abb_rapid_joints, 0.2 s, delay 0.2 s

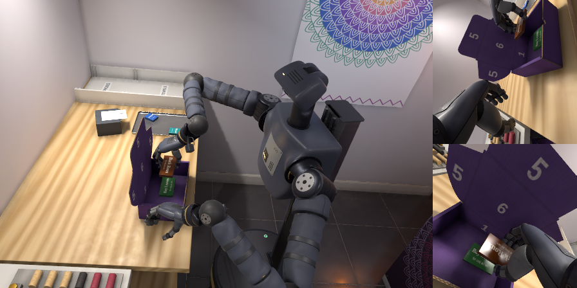R joints 96 35 -89 122 59 -98 98, 491 -99 967, 1 -1 -100, 97 -24 2, 47, tips 15 14 124, 21 76 126, 4 76 126, -13 76 121, -28 90 109. L joints 42 54 -30 124 59 -65 -17, 538 201 975, 51 9 -85, -47 86 -19, 45, tips 15 -17 124, 22 -77 125, 4 -77 126, -12 -78 122, -27 -80 109. Torso joints 626. Base. Camera 565 833 1834, -21 -75 -62, -98 20 9
T_ROB_R: MoveAbsJ [95.8,34.6,-89.5,122.4,58.8,-97.9,98.5], vmax, fine, tool0;
T_ROB_R: g_MoveTo 46.9;
T_ROB_R: Set_thumb [14.9,13.6,124.4];
T_ROB_R: Set_index [20.9,75.5,125.6];
T_ROB_R: Set_middle [4.1,75.6,125.5];
T_ROB_R: Set_ring [-12.9,75.5,121.2];
T_ROB_R: Set_little [-27.9,90.4,108.8];
T_ROB_L: MoveAbsJ [41.8,54.4,-30.2,124.3,58.9,-65.1,-17.0], vmax, fine, tool0;
T_ROB_L: g_MoveTo 44.9;
T_ROB_L: Set_thumb [15.3,-17.3,124.0];
T_ROB_L: Set_index [21.6,-76.9,124.9];
T_ROB_L: Set_middle [3.9,-77.5,125.6];
T_ROB_L: Set_ring [-12.3,-77.6,121.6];
T_ROB_L: Set_little [-27.2,-80.0,109.1];
Set_torso [626.0];
Set_base [0.0,0.0,0.0];

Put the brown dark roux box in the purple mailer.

T_ROB_R: MoveAbsJ [95.3,32.2,-89.3,120.8,58.2,-97.3,98.2], vmax, fine, tool0;
T_ROB_R: g_MoveTo 32.4;
T_ROB_R: Set_thumb [15.1,27.3,122.9];
T_ROB_R: Set_index [20.3,68.6,124.4];
T_ROB_R: Set_middle [4.3,72.1,124.7];
T_ROB_R: Set_ring [-12.8,73.8,120.8];
T_ROB_R: Set_little [-27.8,90.5,108.9];
T_ROB_L: MoveAbsJ [41.7,54.5,-30.2,124.2,59.1,-65.0,-17.1], vmax, fine, tool0;
T_ROB_L: Set_thumb [15.4,-17.1,124.1];
T_ROB_L: Set_index [21.5,-77.6,125.6];
T_ROB_L: Set_middle [3.9,-77.6,125.6];
T_ROB_L: Set_ring [-12.3,-78.1,121.6];
T_ROB_L: Set_little [-27.3,-79.8,109.1];
Set_base [0.1,0.0,0.0];
